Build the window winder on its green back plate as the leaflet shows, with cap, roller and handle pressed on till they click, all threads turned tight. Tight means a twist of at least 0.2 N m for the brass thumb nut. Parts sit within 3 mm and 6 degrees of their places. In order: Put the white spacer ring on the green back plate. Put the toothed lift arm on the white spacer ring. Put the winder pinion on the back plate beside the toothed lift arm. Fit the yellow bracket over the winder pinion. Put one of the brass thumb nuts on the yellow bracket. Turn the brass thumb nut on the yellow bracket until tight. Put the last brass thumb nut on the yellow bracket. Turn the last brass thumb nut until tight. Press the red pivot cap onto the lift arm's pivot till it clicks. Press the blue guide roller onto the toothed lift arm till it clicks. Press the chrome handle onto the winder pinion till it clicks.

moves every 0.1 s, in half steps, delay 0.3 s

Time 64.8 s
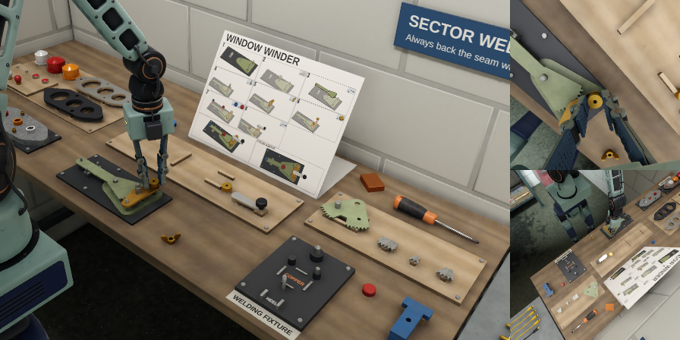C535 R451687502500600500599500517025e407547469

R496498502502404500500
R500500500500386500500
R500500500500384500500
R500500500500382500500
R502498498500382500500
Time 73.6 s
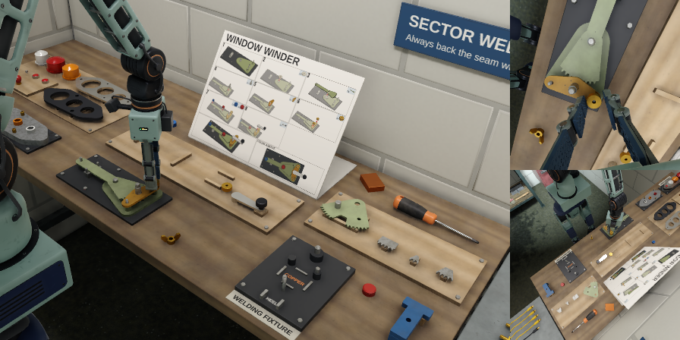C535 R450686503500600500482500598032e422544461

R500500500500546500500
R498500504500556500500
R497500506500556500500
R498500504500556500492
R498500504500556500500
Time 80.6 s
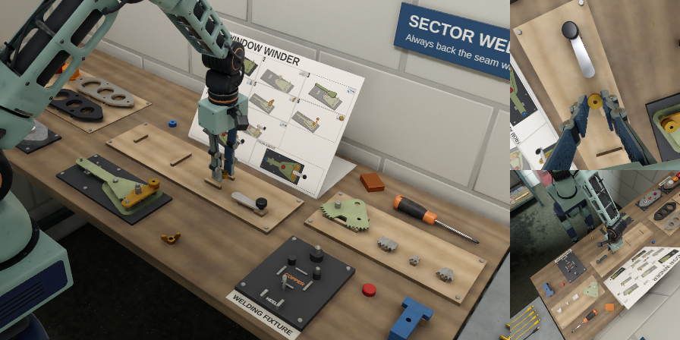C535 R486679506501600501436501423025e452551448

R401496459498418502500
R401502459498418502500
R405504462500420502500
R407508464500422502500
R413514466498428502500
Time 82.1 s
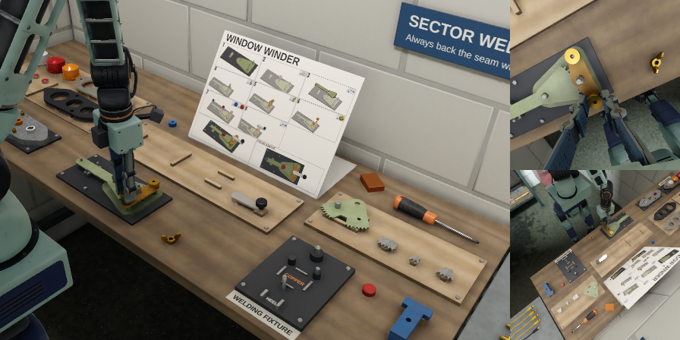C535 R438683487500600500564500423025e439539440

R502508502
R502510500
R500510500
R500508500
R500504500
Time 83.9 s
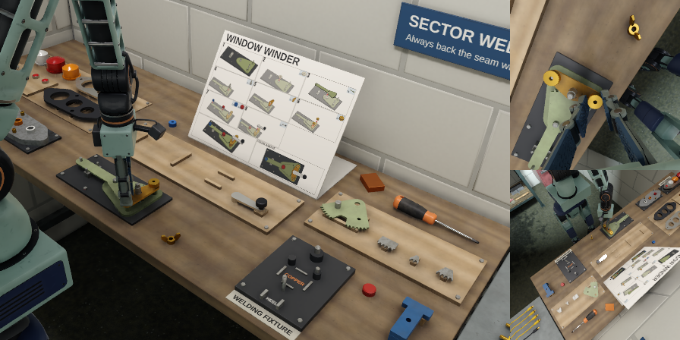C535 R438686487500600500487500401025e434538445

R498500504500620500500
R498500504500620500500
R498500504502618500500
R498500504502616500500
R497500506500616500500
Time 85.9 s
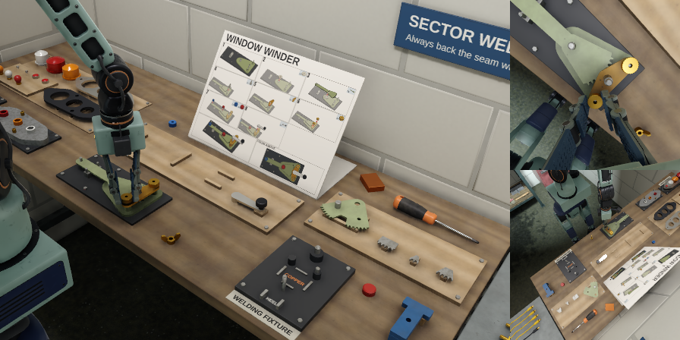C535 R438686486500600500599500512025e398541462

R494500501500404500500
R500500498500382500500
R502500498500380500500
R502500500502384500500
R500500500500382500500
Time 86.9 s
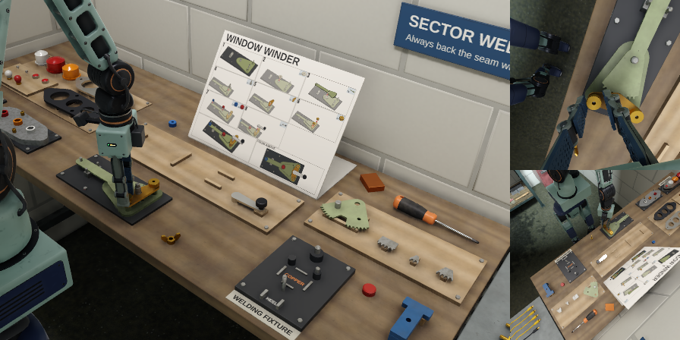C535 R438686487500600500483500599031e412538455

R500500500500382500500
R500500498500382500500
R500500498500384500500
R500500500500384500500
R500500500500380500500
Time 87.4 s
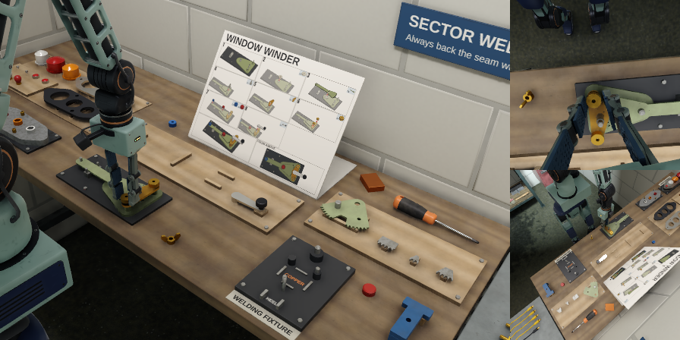C535 R438686487500600500404500527031e420537451

R502500500500384500500
R502500498500384500500
R502500500500384500500
R500500500500382500500
R500500500500384500500
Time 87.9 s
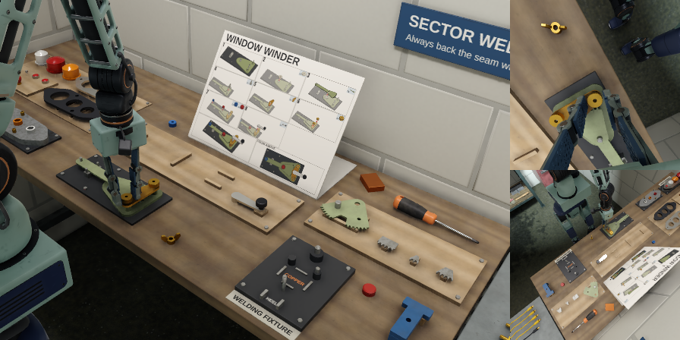C535 R438686487500600500433500426031e429538447

R500502498500392500500
R500500500500430500500
R500500500
hold
hold
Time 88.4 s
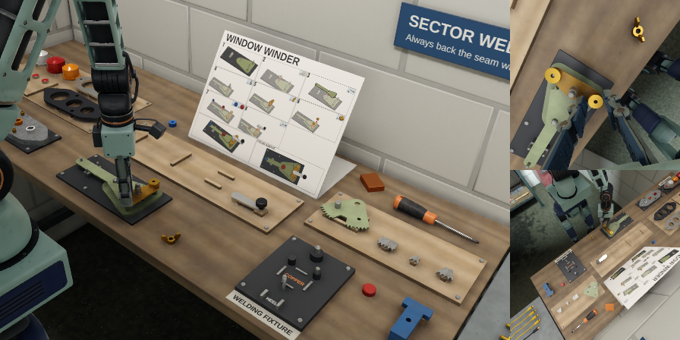C535 R438686487499600500524500403031e437539443

R500500500500550500490
R500500500500600500500
R498500500500616500500
R498500502500620500500e456492518
R498500502500620500500
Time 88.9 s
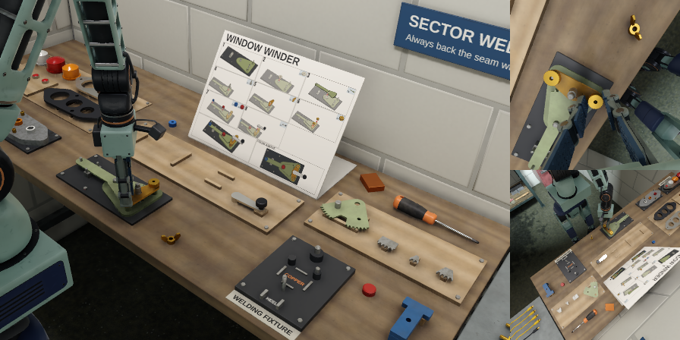C535 R438686487499600500489500401025e434539445

R498500504500618500495
R498500504500616500500
R498498504502618500500
R498498504502616500500
R498498504500618500500
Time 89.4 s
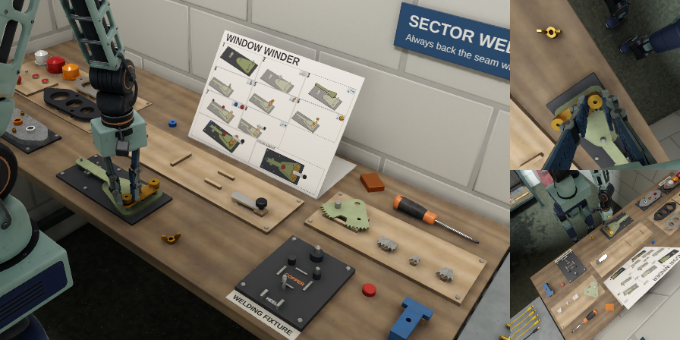C535 R438686486500600500405500469025e425537449

R497498506500620500500
R497498506500618500500
R497498506502616500500
R498498504502620500500
R498498504500620500500
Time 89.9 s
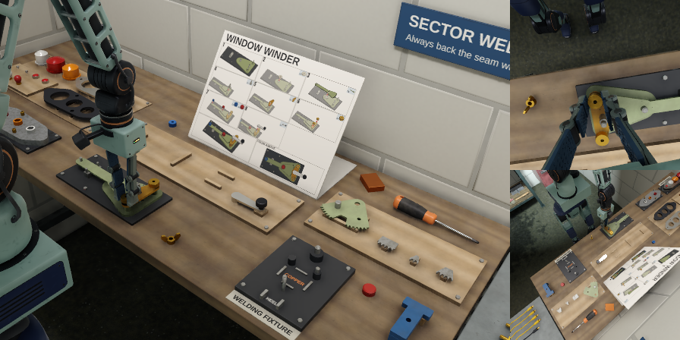C535 R438686486500600499430500571025e416537453

R498498504500618500500
R498498504500616500500
R496498504500618502500
R496498504500616502500
R496500504500618502500e456510520
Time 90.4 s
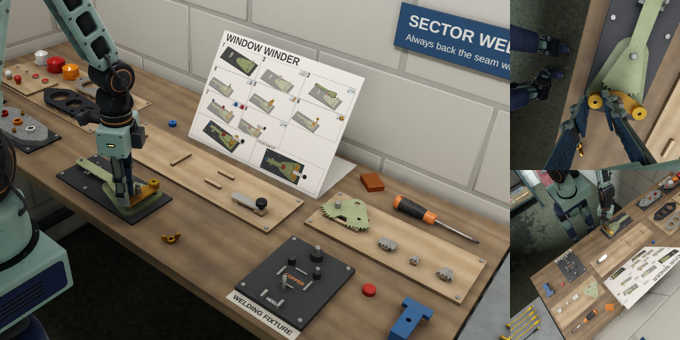C535 R438686486500600499535500594025e408539457

R496500504500618500500
R494500503500608500500
R494498503500566502500
R494498503500514502510
R494498503500452500506
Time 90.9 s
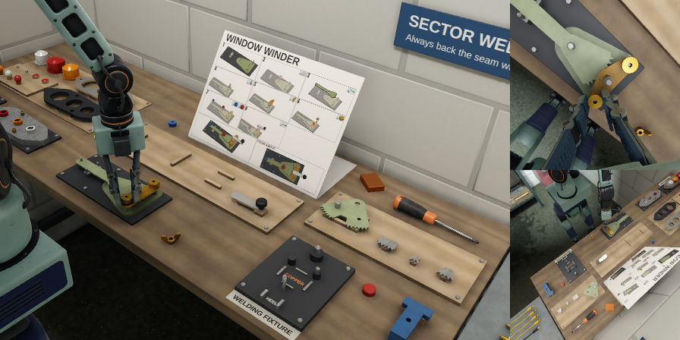C535 R438686486501600500599499512025e397542462

R496500502500404500500
R500500498500384500500
R502500498502384500500
R500500498500384500500
R500500500500384500500
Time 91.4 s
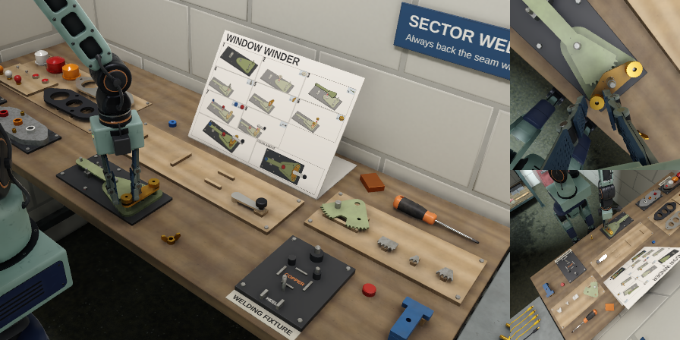C535 R438686487501600499582500558031e401540460

R502500502500382500500
R502498500500382500500
R500498498500382500500
R500500498500382500500
R502500500500380500500
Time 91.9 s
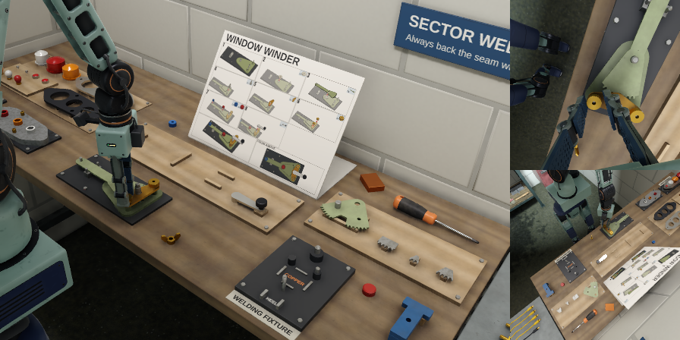C535 R438686487500600500473500596031e411538456

R502500500500382500500
R500500500500384500500
R500500500500382500500
R502500498500384500500
R502500498500384500500
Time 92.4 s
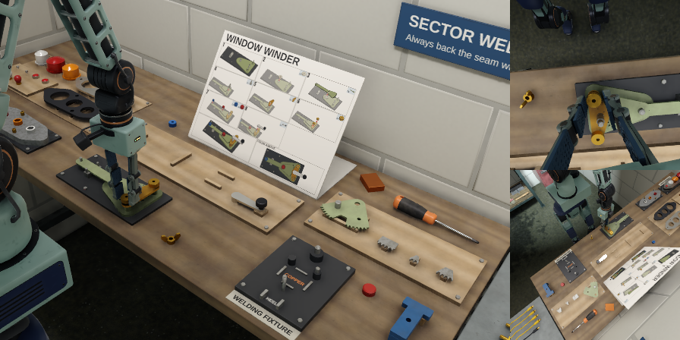C535 R438686487500600500404500527031e420537451

R500500498500382500500
R500500500500382498500
R500500500500380498500
R500500500498382500500
R502502500498384500500
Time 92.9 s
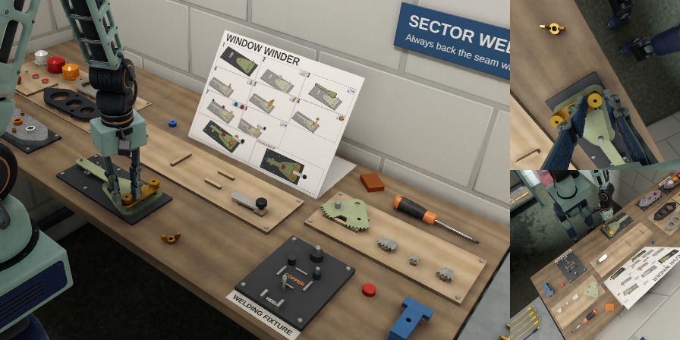C535 R438686487500600500433500426031e428538447

R502502500500384500500
R500500500500382500500
R500500498500390500500
R500500498500434500500
R500500500500476500500
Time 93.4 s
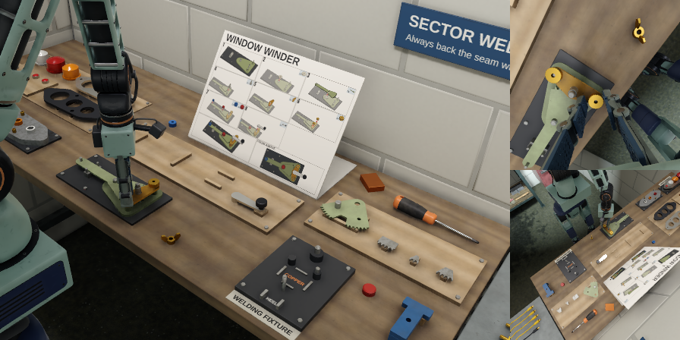C535 R438686487500600500539500408031e438540443

hold
hold
R500500500500550500490
R500500500500600500500
R498500502500618500500
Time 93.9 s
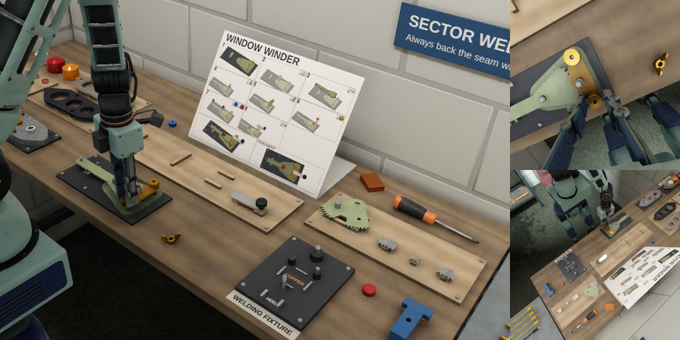C535 R438686487500600500564500423031e440540442

R498500500502620500500
R498498502502618500500
R498498502500618500494
R498498502500618500500
R498498504502616500500
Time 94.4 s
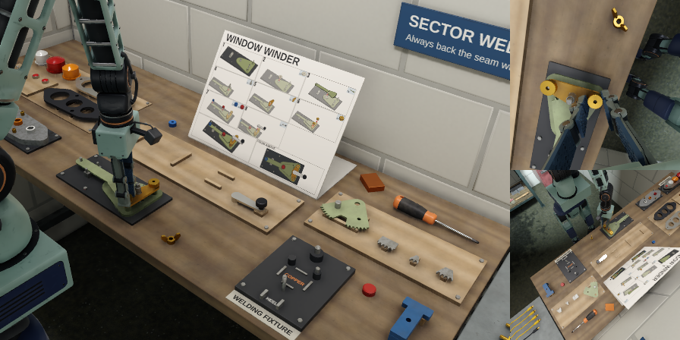C535 R438686487500600500466500406025e432538446

R498498504502616500500
R498498504502620500500
R498498504502620500500e464498517
R498498504502616500500
R497498506502614502500
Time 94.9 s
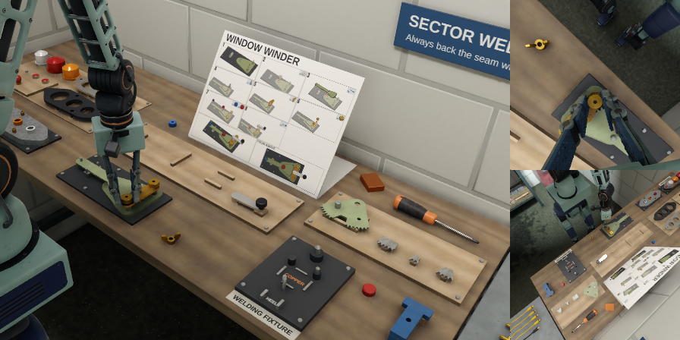C535 R438686486500600500400500490025e423537450

R497498506502620502500
R497498506500618500500
R497498506500618500500
R498498504500618500500
R498498504502618500500
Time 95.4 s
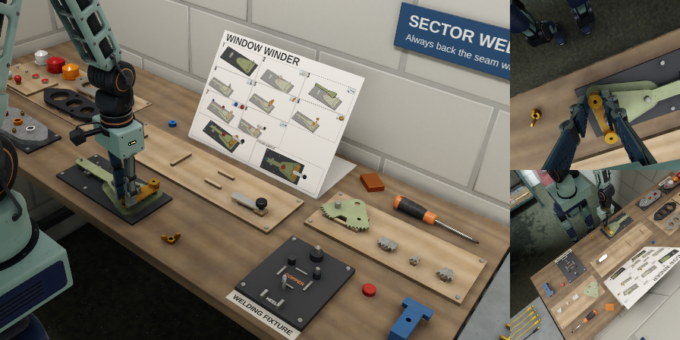C535 R438686486500600500448500585025e415537454

R498498504500618500500
R496498504500618500500
R496498504500618502500
R496498504500616502500e458512519
R496498504500616502500
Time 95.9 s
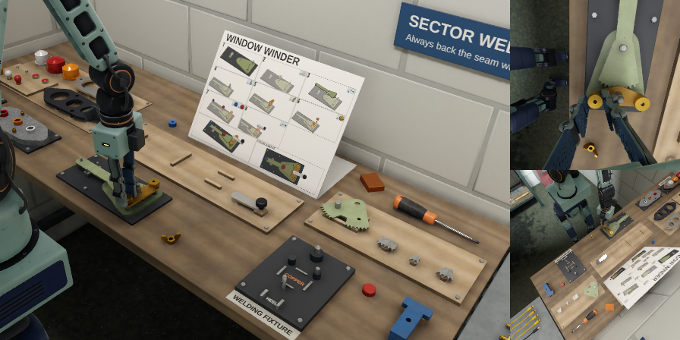C535 R438686486500600499564500577025e406539458

R494498503500610500500
R494498503500570500500
R494498503500516500510
R494498503500452502506
R494498503500404500500
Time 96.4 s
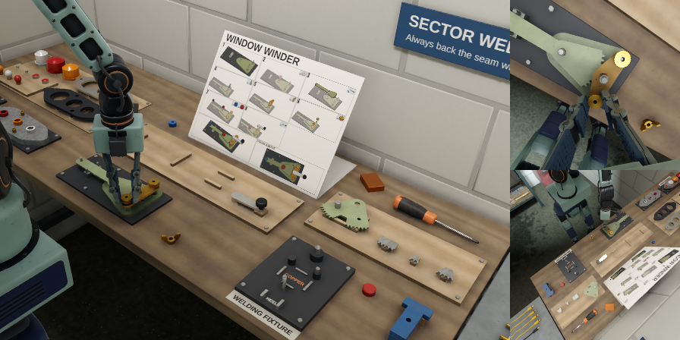C535 R438686486501600500600499503025e396542463

R500500498502384500500
R502500498502380500500
R502500498500380500500
R500500500500384500500
R500500500500384500500
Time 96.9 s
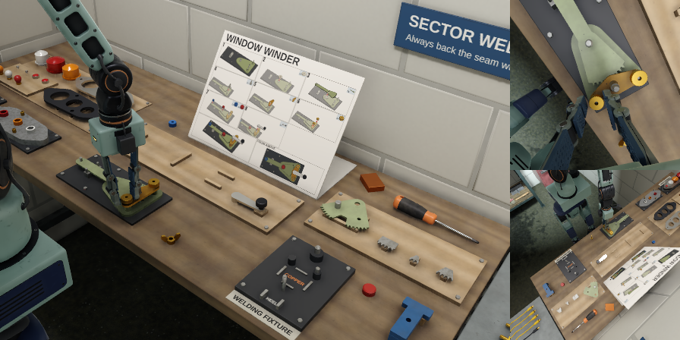C535 R438686487500600500567500574031e404539459

R500500500500380498500
R500500498500382500500
R502500498500384500500
R502498500500384500500
R500498500500382500500
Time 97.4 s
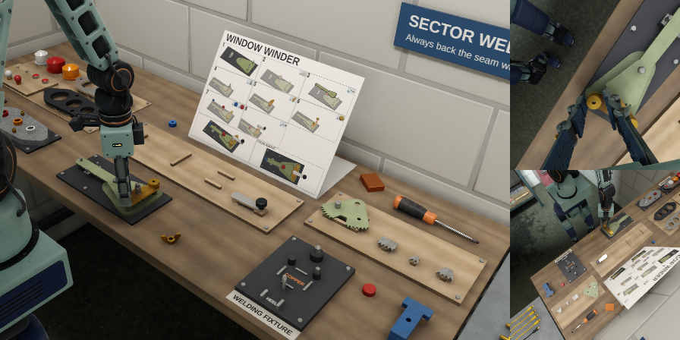C535 R437686487500600500462500592031e413538455

R500500500500382500500
R502502498500382500500
R500500498500382500500
R500500500500382500500
R500500500500384500500
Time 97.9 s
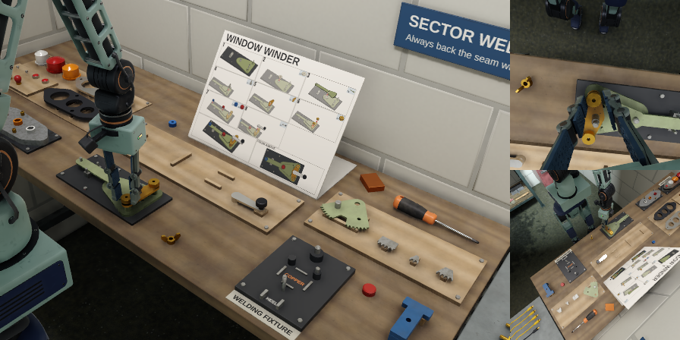C535 R438686487500600500400500506031e422537451

R502500500500382500500
R502500500500382500500
R502500500500382500500
R500500498500384500500
R500500498500390498500
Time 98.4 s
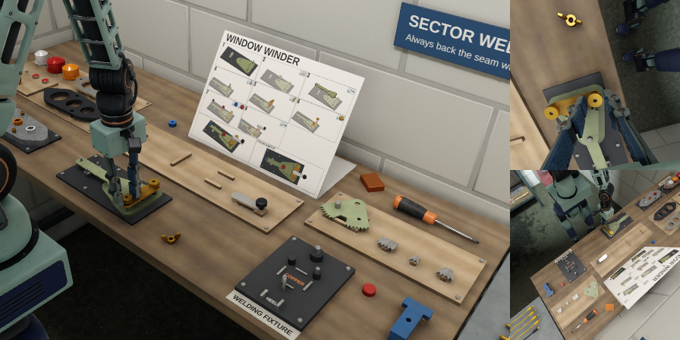C535 R438686487500600500452500412031e431538447

R500500500500434498500
R500500502500476500500
hold
hold
R498500498500550500489
